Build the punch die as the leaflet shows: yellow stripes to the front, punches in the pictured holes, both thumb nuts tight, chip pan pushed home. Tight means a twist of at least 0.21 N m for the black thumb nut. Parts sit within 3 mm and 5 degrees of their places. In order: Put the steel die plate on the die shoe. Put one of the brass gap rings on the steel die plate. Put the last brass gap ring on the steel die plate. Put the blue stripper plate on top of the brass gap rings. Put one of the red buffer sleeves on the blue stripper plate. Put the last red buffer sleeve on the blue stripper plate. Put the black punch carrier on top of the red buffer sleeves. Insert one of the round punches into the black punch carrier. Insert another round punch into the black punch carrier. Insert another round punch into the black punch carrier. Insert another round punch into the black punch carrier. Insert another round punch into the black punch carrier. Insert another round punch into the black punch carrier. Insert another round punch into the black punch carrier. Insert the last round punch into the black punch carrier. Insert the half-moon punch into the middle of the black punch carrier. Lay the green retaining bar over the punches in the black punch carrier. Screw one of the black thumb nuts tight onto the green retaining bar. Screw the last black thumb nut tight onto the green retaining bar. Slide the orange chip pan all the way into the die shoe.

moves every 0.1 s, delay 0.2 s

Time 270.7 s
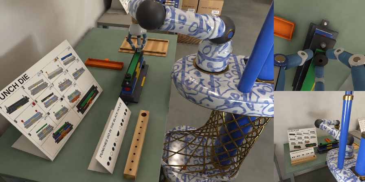C541 R502643500501600498596499472028t500478646i519511646m481511646e511566421

R499499500500444500500i501501500m498501500e506484504
R500499499499444500500t500499501i501501501m498501501
R500499499499444500500e507483505
R500499500499444500500
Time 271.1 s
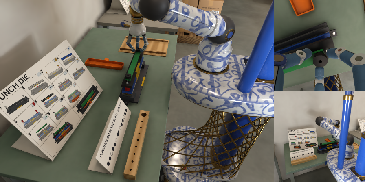C541 R502643499501600499584500554033t500475646i521512645m479513646e514559422

R500500499499443500500t500499500i501501500e507483507
R500500500499444501500m499500500
R501500500500444500500e509482509
R501499499500443500500
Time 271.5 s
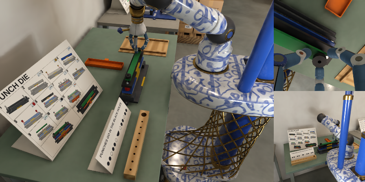C541 R502643499501600498514501599036t500474647i522513646m478513646e517551425

R500499499499444500500e510481511
R501500500499444500500
R501500500500444500500e511483513
R501499500500444500500
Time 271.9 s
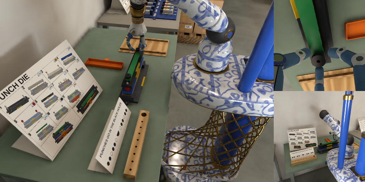C541 R503643499500600498434501575037t500474647i523513646m477513646e521543430

R501500500499444500500e512484516
R500500500499444500500
R500500500500444500500e512485516
R501499500500444500500
